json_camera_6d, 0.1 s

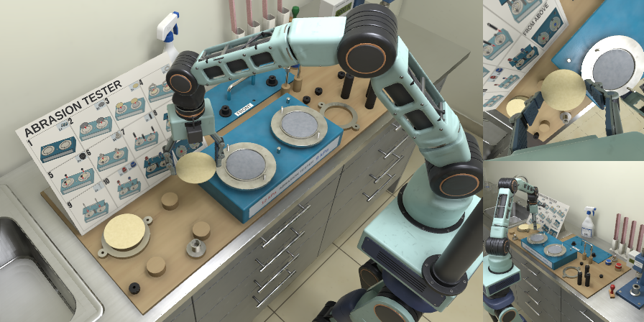R -112 7 1112, -2 64 76, 97 -18 17, 99. Base. Camera 1002, 1 -65 -76
{"arm": {"position": [-0.112, 0.007, 1.112], "rotation": [-0.242, -0.744, 0.622, 0.970, -0.176, 0.167], "gripper": 0.099}, "base": [0.000, 0.000, 0.000]}

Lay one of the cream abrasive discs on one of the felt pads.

{"arm": {"position": [-0.065, -0.008, 1.117], "rotation": [-0.242, -0.743, 0.625, 0.970, -0.181, 0.161], "gripper": 0.096}, "base": [0.000, 0.000, 0.000]}
